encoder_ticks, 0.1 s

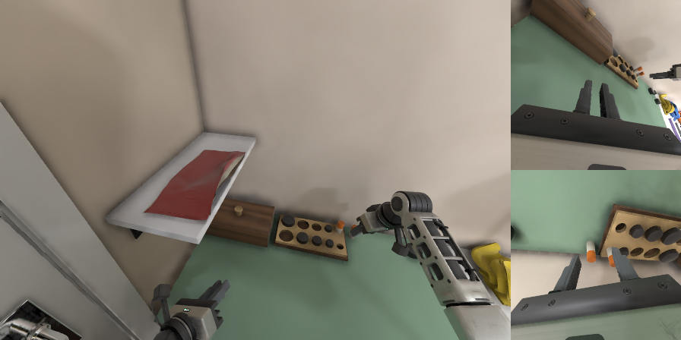R joints 23 24 -2 81 29 -83 -11, 535 -347 98, 37 7 -93, -18 98 0, 54. L joints -29 3 -11 116 40 -25 -15, 371 86 92, 81 -45 -37, -24 -84 49, 15. Torso joints 483. Base. Head 0 34. Camera 128 0 615, 83 0 -56, 0 -100 0
2314,2327,2023,2975,2374,1101,1918,54,1712,2082,1928,3367,2499,1759,1881,15,483,0,0,2048,2048,2438

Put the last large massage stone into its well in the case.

2308,2347,2061,2956,2358,1111,1966,54,1712,2082,1928,3367,2499,1759,1881,15,483,0,0,2048,2050,2438
